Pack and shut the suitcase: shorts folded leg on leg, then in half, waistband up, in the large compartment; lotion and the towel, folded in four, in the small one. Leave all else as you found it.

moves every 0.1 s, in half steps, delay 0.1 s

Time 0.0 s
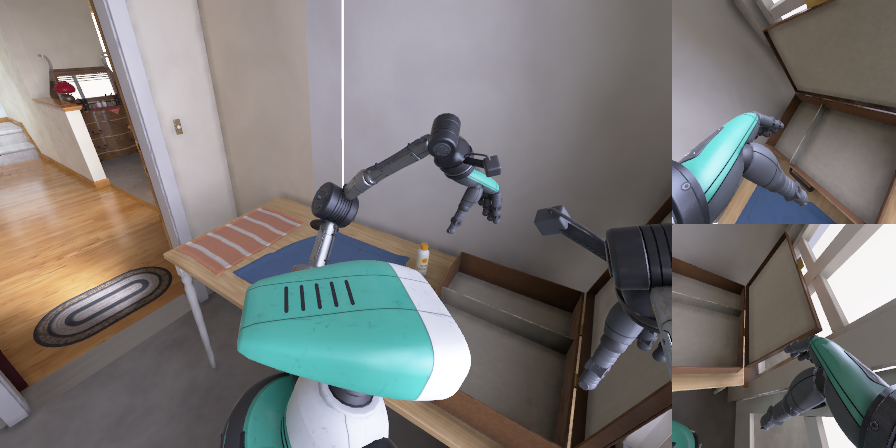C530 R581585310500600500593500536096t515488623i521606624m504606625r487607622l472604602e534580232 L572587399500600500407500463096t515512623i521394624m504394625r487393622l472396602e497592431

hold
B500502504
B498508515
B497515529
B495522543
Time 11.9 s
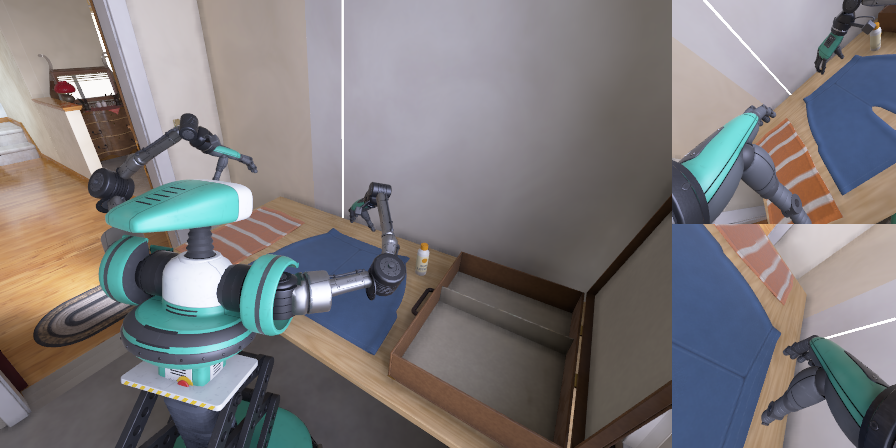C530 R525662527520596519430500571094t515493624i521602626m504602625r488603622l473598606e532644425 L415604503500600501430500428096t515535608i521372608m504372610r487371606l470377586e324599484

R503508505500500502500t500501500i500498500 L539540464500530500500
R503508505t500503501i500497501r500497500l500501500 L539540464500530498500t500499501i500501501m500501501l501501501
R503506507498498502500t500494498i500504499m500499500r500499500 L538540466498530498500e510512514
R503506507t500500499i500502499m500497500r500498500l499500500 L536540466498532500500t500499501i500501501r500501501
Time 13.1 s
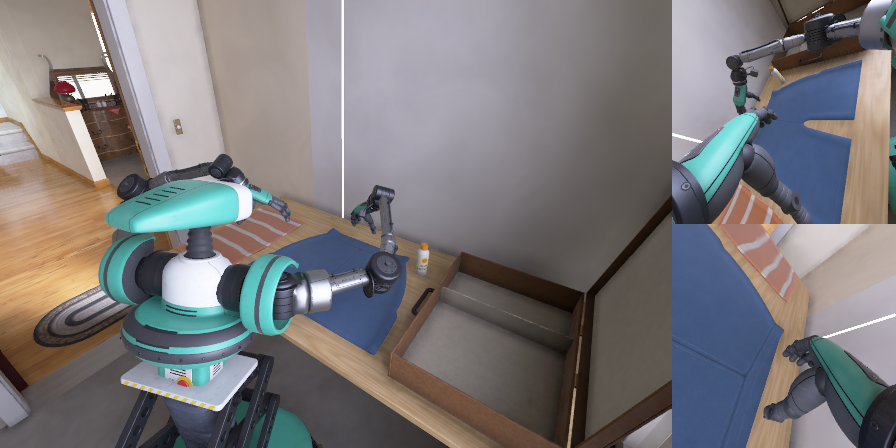C530 R527668531517597517429500570081t515499625i521596626m504595625r488595622l472597606e530645429 L440633480500600500400500491096t515531611i521376612m504375613r488374609l471380590e337610496

R503514507t500501500m500499500 L535556464498530500500t500499500r500501501l500499499e537526519
R503512507t500508500i500497500m500497500r500497500l500497501 L535556464498530500500t500495503i500503501m500503501r500501501l500499499e540526515
R505510507t500499500i500501500m500499500r500499500l500499500 L535554464500530498500t500498501i500502501m500501500r500501501
R505514507t500502500i500497500m500496500r500497500l500498501 L535556462500532498500t500498502i500503502m500501501r500502501l500501500
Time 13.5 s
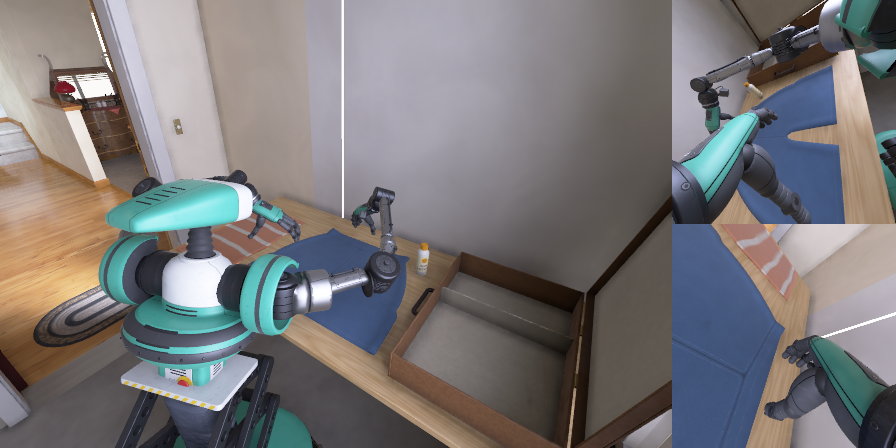C530 R528671533517597518429500570073t515504625i521592626m504592625r488591622l472592608e529646430 L448645472499600500401500514096t515530612i521377613m504376614r488376610l471381590e346614500

R505512509 L535558462500532500500t500503499i500499500r500501501
R503512509t500503499m500496500r500496500l500497501 L535560462500530500500t500501500i501500500r500502502l500501501
R505514507i500497500 L534564459500530498500t500494503i500504502m500503501r500501501l500499499
R505516507t500503500i500497500m500497500r500497500l500497500 L532566459500530498500t500497501i500502502m500503502r500502501l500499499e550536505
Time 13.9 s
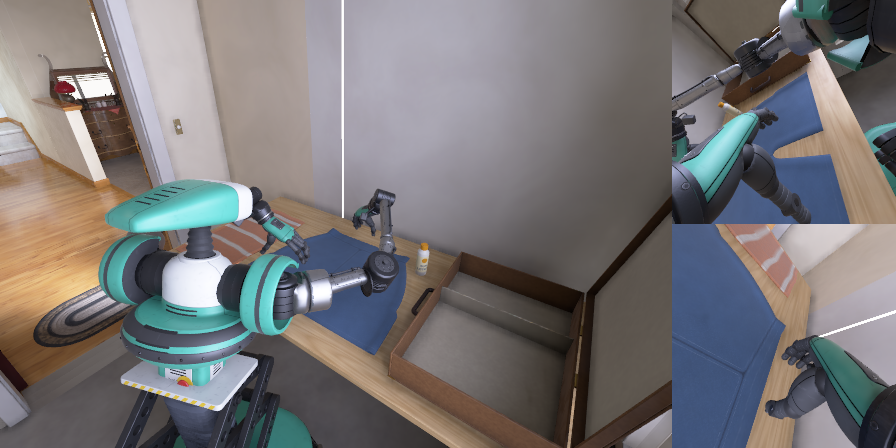C530 R529674534517597517429500570068t515506625i521590626m504587625r488588622l472590609e528647432 L456658463499600500407499537096t515530613i521378614m504377615r488377612l472384593e357622502

R505516509t500503500i500497500m500497500r500497500l500497500 L531568461500530500500t500497501i500501501m500501501e548536502
R504516511t500503500i500497500m500497500 L529572460498528500500t500502499e551540499
R503512509i500497500l500499500 L522558469498522498500t500501500m500501501r500501501
R501510504t500506500 L512538480500514498500l500499499
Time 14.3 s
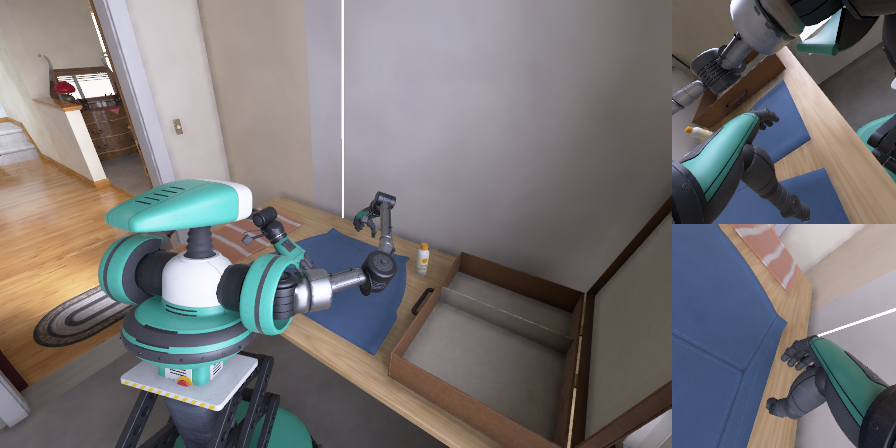C530 R530677536517597518429500570061t515510624i521586626m504584625r488584622l472586609e527648433 L463673455499600500418499557096t515526615i521381615m504379616r488379612l472384593e368630503

Rt500511500i500496500m500497500 L506518491
Rt500499500i500499500m499500500
Rm500501500
Rm500501500 L498498500
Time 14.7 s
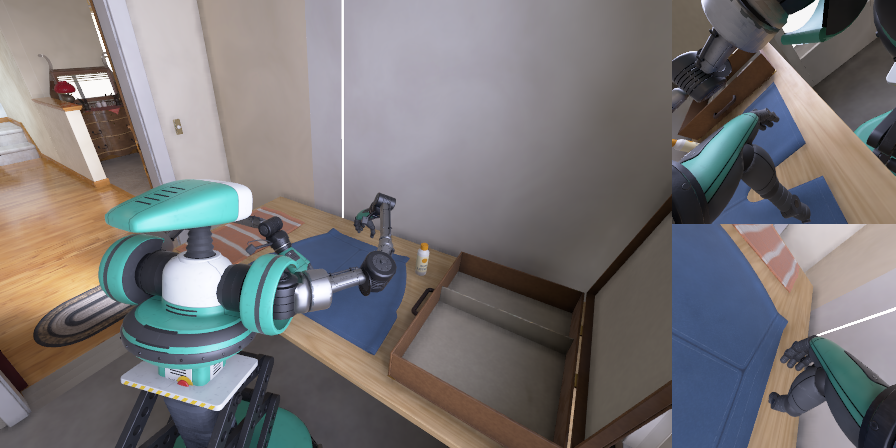C530 R530679537517597518429500570051t515517624i520582626m504582625r488584622l472586609e527648434 L465679452500600500422500562096t515526615i521380615m504380617r488380613l472384593e371633503

R500500500
R500504500 L500504500
R500510500 L500512500
R500518502 L498522502
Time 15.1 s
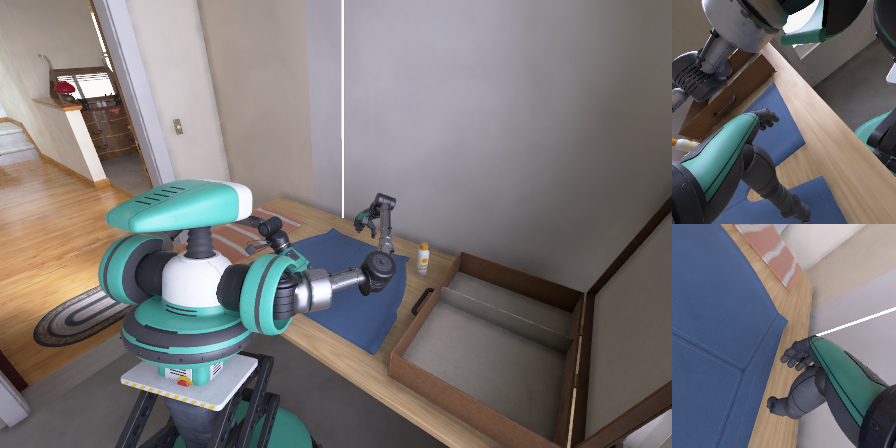C530 R531679537517597518429500570057t515511624i521583626m504583625r488584622l472586609e527648434 L465679452500600500421500562096t515526615i521380615m504380617r488380613l472384593e371634503

R500524502 L498530502
R500528502 L498534502
R500528502 L498534500
R499528504 L498534500
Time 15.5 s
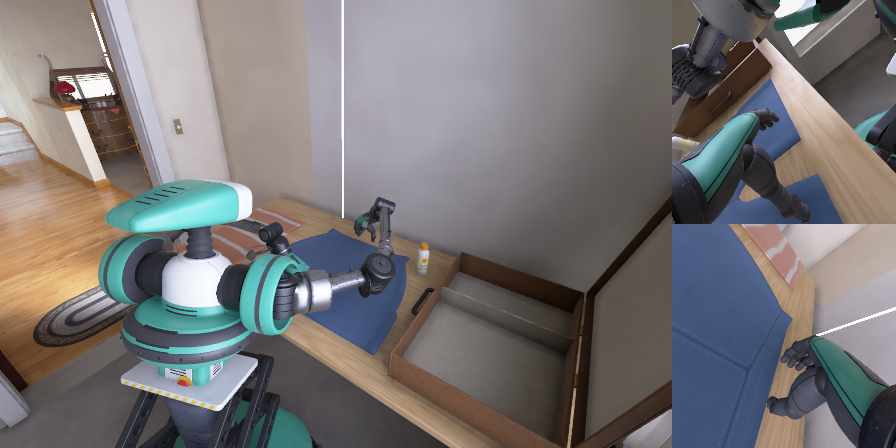C530 R531684538517597518429500570057t515511624i521583626m504583625r488584622l472586609e527650434 L464685452500600500421500562096t515526615i521380615m504380617r488380613l472384593e370637503

R499526504 L498534502e498510500
R500522502 L498526502e498506500
R500514500 L498516500e500504500
L500508500
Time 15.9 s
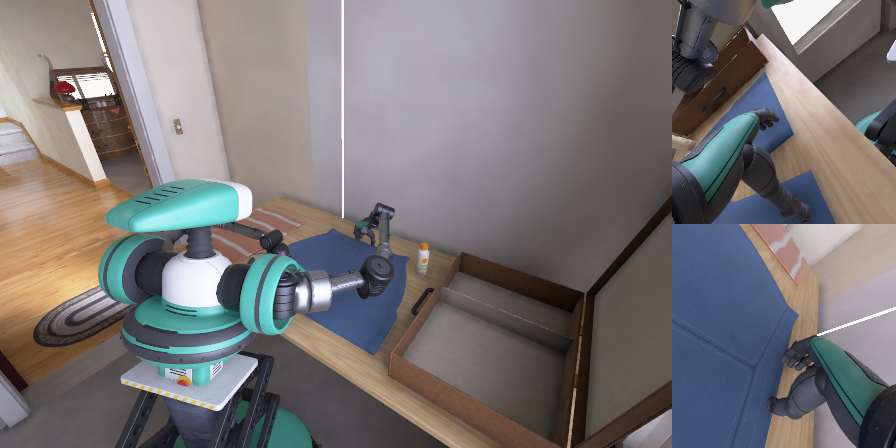C530 R531690538517597518429500570057t515511624i521583626m504583625r488584622l472586609e526652434 L464692453500600500421500562096t515526615i521380615m504380617r488380613l472384593e370639503

L500502500
R500498500
hold
hold
R500504500 L500504500
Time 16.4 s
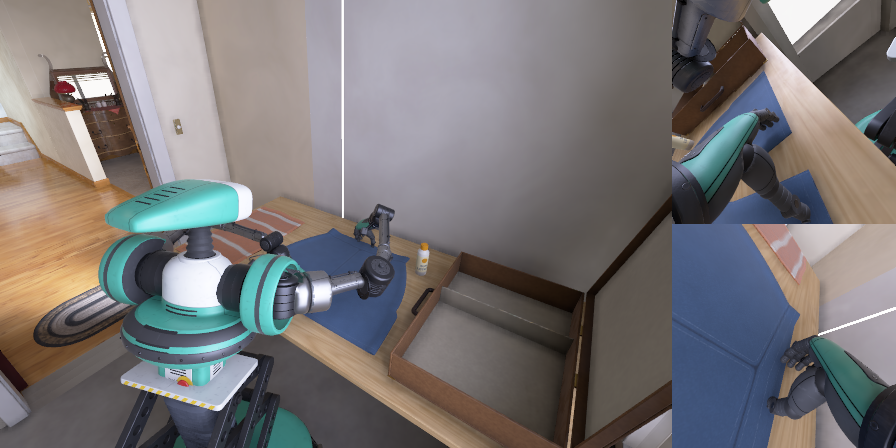C530 R531691538517597518429500570057t515511624i521583626m504583625r488584622l472586609e526653434 L464693453500600500421500562096t515526615i521380615m504380617r488380613l472384593e370640503

R500510500 L500510500
R500508498
hold
hold
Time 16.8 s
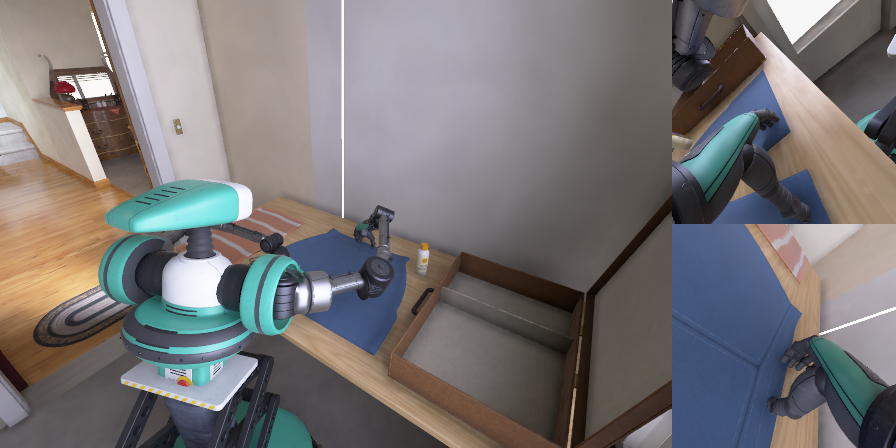C530 R531692538517597518429500570057t515511624i520583626m504583625r488584622l472586609e526653434 L464695453500600500421500562096t515526615i521380615m504380617r488380613l472384593e370641503

R500500500
Ri501499499 L500500500
R500502500 L500504500
R500506500 L500508498
R500506500
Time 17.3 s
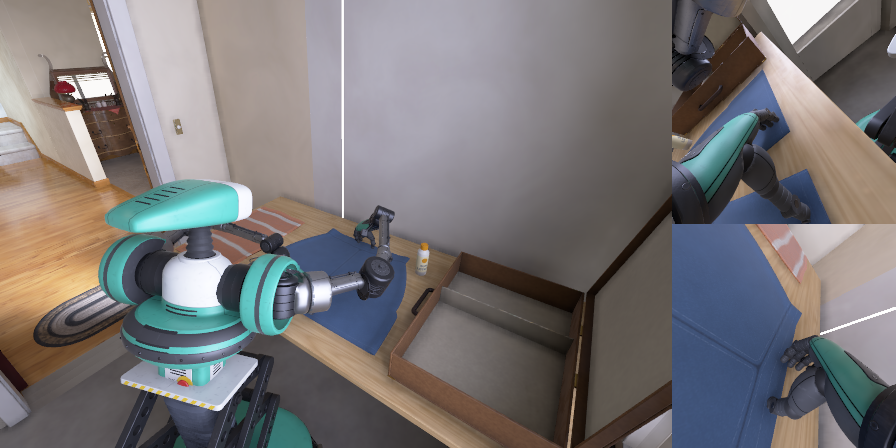C530 R531693538517597518429500570058t515511624i521583625m504583625r488584622l472586609e526653434 L464695453500600500421500562096t515526615i521380615m504380617r488380613l472384593e370641503

Lt500499500
Ri500500501
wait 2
R500506498500498502500 L500504500
R500508498502498502500t500503500i500499500m500498500r500498500l500498500 L500506502498500500500t500499501i500501501m501501501r500501501l500502501
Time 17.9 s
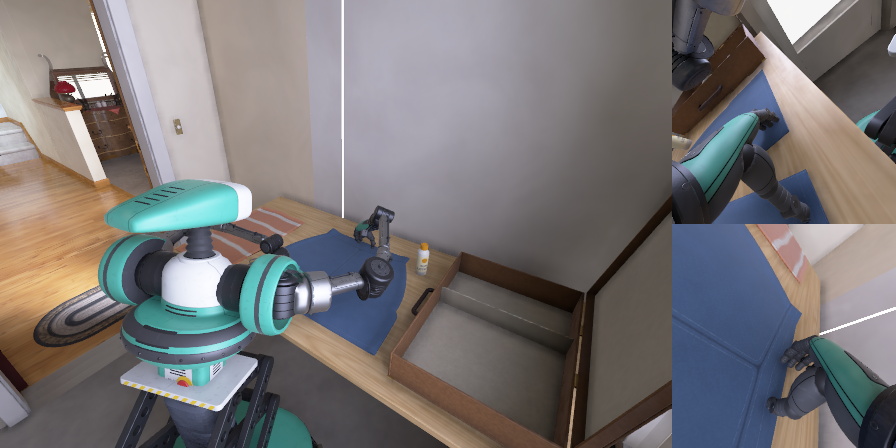C530 R531693538517597518429499570058t515510624i521582625m504583625r488584622l472586609e526654434 L464696452500600500421500562096t515526615i521380615m503380617r488380613l472384593e370641503

Rt500506500i500498500m500499500r500493500l500494500 Lt500497502m501500500r500505504l500504503
Rt501513500i500494500m500497500l500494500 L500502500t500487506i500506503m500504501
Rt502522497i500489499m500495499 L500502500t501474509i500512505m500508503l499500500
Rt503530494i500484498m500492499r500497500l500497500 L500500500t502466509i499516505m500510503
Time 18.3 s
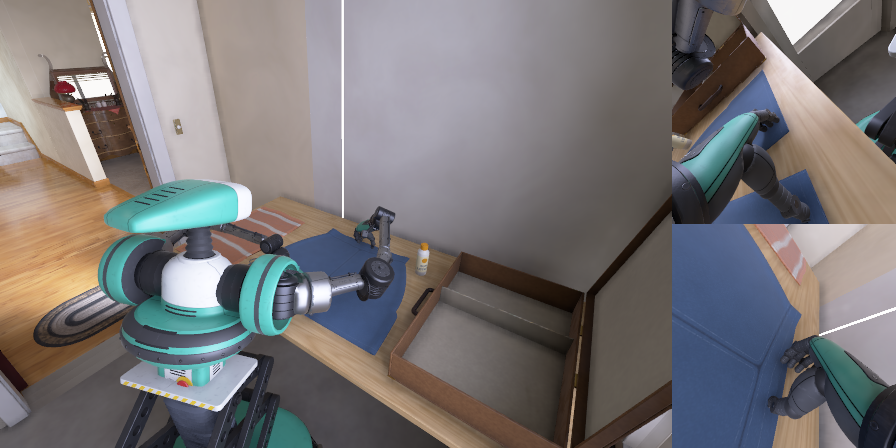C530 R530693538516597519428498570053t514513624i521581626m504581625r488579622l472580609e526654433 L464696453500600500421500562096t515525616i521382617m504381617r488384616l473390598e370641503

Rt502526493i500484497m500491498r500495500l500495500 L500500500t502469507i500513504r500502501l499498499
Rt501512497i500489498m500493499r500493500l500494500 Lt502473505i500509503m500505502l499499500
Rt500499501i500497500m500497500r500496500l500496500 L502506498t501478503i500505502m500504502r500503501l499500500
Rt499488504i500503501m500500501r500499500l500499500 Lt501473502i500511504m500510505r499507504l500506504
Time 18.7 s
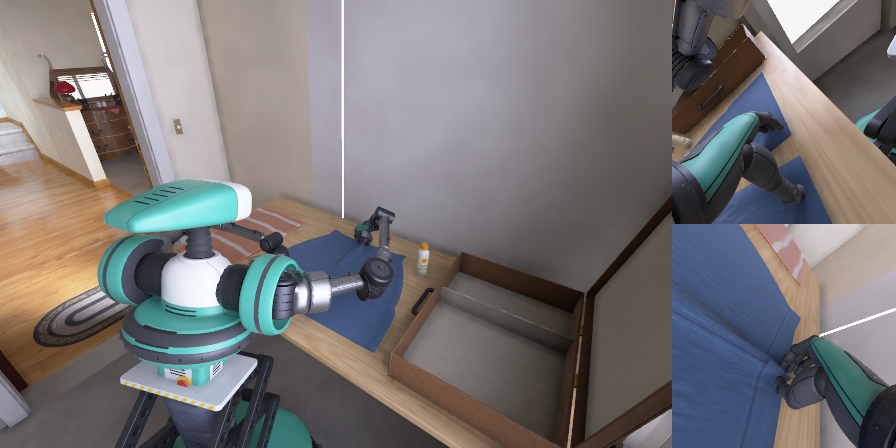C530 R530693538516597519428498570012t517542619i520565623m504571623r488573622l472575609e526654434 L463694453499600501421499562095t515504623i521398622m504391620r488386618l472390598e370640503

Rt498481505i501508502m500503502r500503500l500503500 L502508498t501477503i500510504m500510505r499510504l500507505
Rt499482504i501508502 Lt501484503i500506504r500509502l500506504
Rt499485503i501508502 L500510500t501492502m500504501r500508500l500505503
Rt500488501i500507501m500501500 Lt501498500i500499500m500506500r500506500l500504502
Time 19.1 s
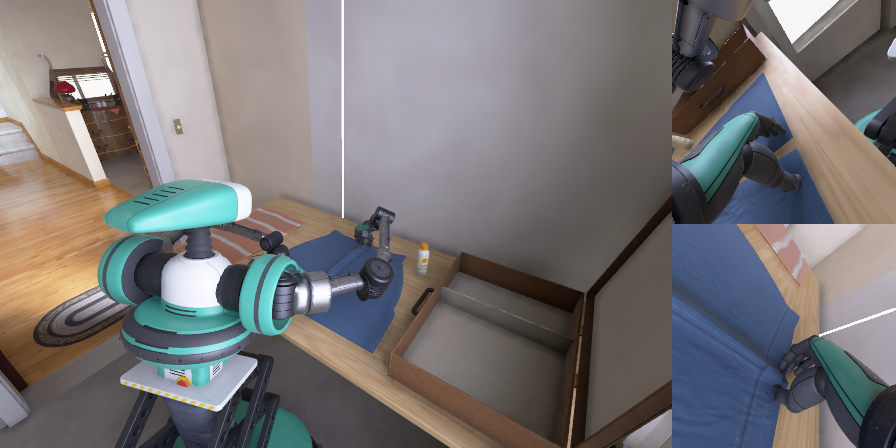C530 R530693538516597519428498570030t515526624i521570625m504573625r488574622l472576609e526654433 L464693453499600501421499562072t514491627i520407627m504400625r487396622l472398603e370640503

Lt501502499m500504500r500508500l500506503
Rt501493500 Lt501505499i501497499m500501500
Lt501506499i501497499r500504500
Rt502496501 Lr500502500l500502501
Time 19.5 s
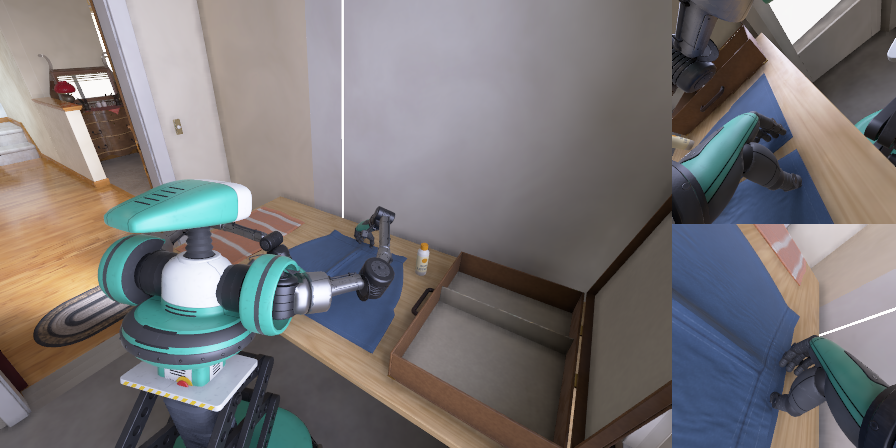C530 R530693538516597519428498570041t514518624i521574625m504574625r488574622l472576609e526654433 L464693452500600500421500562071t514492626i520407627m504404625r487405621l472404607e370640503

Rt502500501i500500501m500498500r500498500l500498500 Lt501506499i500498499
Rt502504500i500498500r500494500l500494500 L500510502t501507499i500497499m500498500r500498500l500499499
Rt502514498i500493499m500496499l500494500 L500506502t501509499i500496499r500495500l500496498
Rt503525494i500486497m500493498r500495500l500495500 Lt501510499i500495499m500496500r500492500l500493497
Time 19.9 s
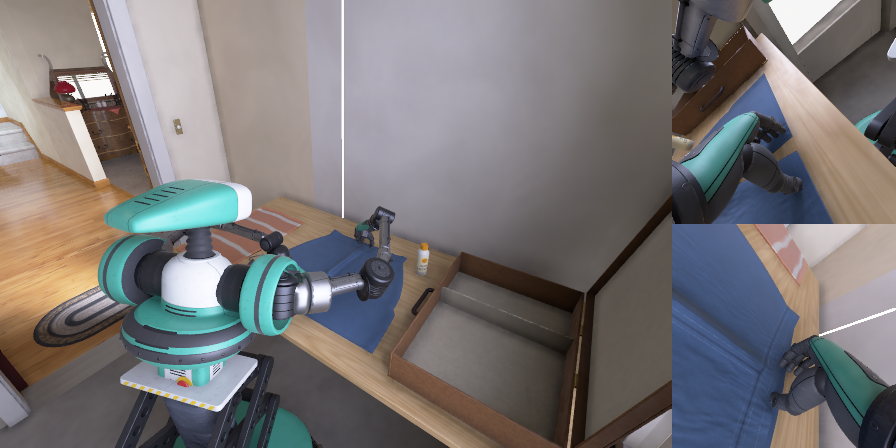C530 R530693538516597519428498570040t514519625i521574626m504572625r488572622l472574609e526654433 L464693452500600500421500562077t514497625i521405626m504404625r487407621l472406608e370640503

Rt503525493i500486497m500492498r500497500l500497500 L500504502t501509499i500496500m500496500
Rt502513496i500491498r500496500l500496500 Lt501507499i500497500m501496500
Rt500500501i500497500m500497500r500495500l501495500 Lt501505499
Rt499496502i500499500m500499501 Lt500497501i500501500m500501500r500505500l500503501
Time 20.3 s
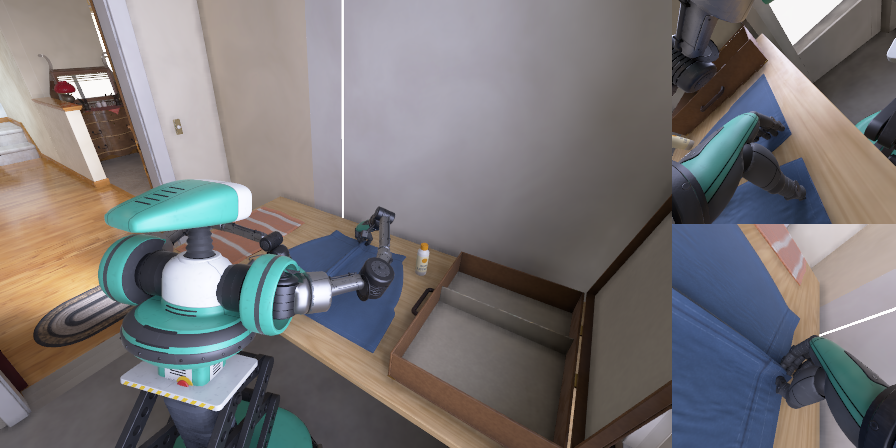C530 R530693538515597519428498570006t517542619i521562623m504564623r488566622l472568609e526654434 L464693453500600499421501562093t515507624i521399626m504400625r487399621l472400605e370641503

Rt499492503i500502501m500502501r499501500l500501500 L500502500t500487502i500505501m500504500r500506500l500504502
Rt499487503i500506501m500505501r499506500l500506500 Lt500478502i500510502m500506500
Rt499487503i500507502m500505501r500506500l500507500 Lt501474502i500512503m500507501
Rt500488502i501507502r500504500 Lt501481500i500509501m500505500r500502500l500501500
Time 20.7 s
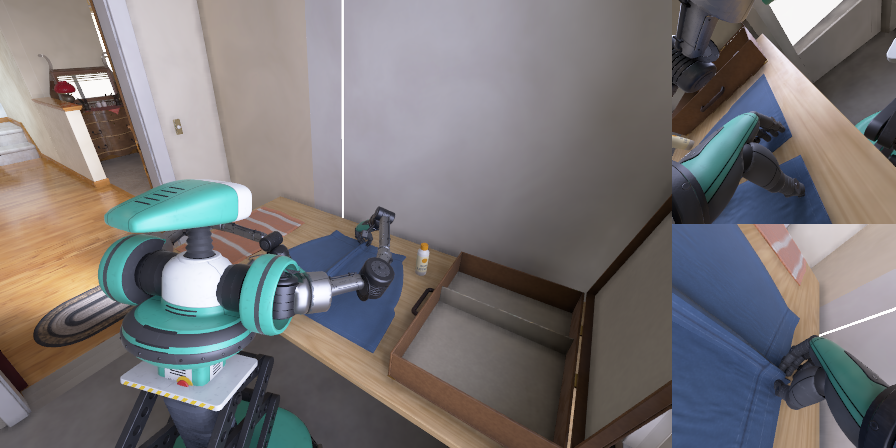C530 R530693538515597519428498570015t515534622i520563624m504566624r487565622l472567609e526654433 L464693453500600499421501562081t515499626i521404627m504403625r487404621l472404607e370640503

Rt500491502i501506502 Lt501493500i500503500r500502500l500502501
R502508500t501495501i501504501m500499500r500499500l500499500 Lt501492499i500504499m500503500r500502500
Lt501496499r500503500l500502501
Rt501502500i500499500m500501500r500496500l500495500 Lt501489498i500505498m500504500r500504500l500503501
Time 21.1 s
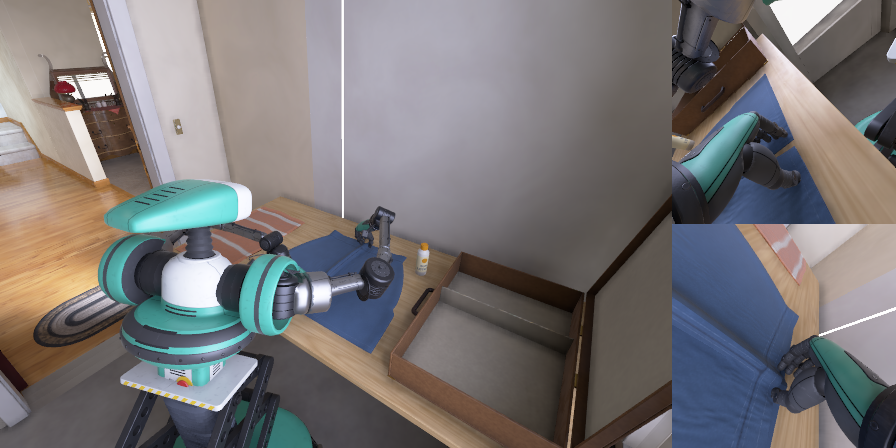C530 R530693538516597519428498570029t514524624i521567625m504568625r487569622l473571609e526654433 L464693452500600500421500562061t515486626i521412629m504408625r488406621l472406607e370640503

Rt501510498i500495499m500499499r500494500l500494500 Lt501492498i500506498m500506499r500507500l500506502
Rt502518496i500491498m500496499 L502504500t501495498i500506498m500508499r500510500l500509501
Rt503522494i499489497m500495499 Li500505499m500508500r500511500l500510501
Rt503522492i499487496m500493498r500498500l500498500 Lt500501500m500504500r500506500l500506500
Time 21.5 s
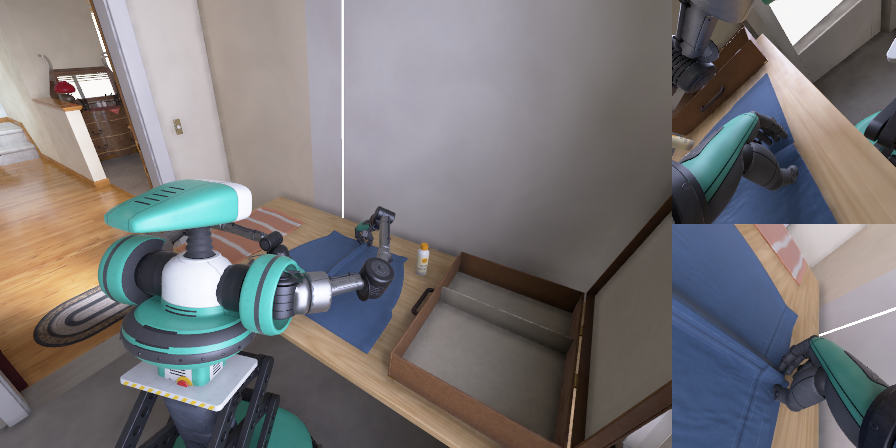C530 R530693538515597519428498570018t515533623i521564625m504567624r487563622l472565609e526654434 L464693452500600499421501562047t515479624i521417626m504415625r488414621l472413609e370640503

Rt501513495m500495499r500498500l500497500 Lt500508501i500497500m500498500r500498500l500497500
Rt501507498i500492499r500497500l500497500 Lt500515501i500492500m500493500r500491500l500492499
Rt500502500i500494499m500500501r500497500l500497500 L500502502t500516501i500491500m500492501r500490500l500491499
Rt500499501i500496500r500497500l500497500 Lt500515500i500493500r500493500
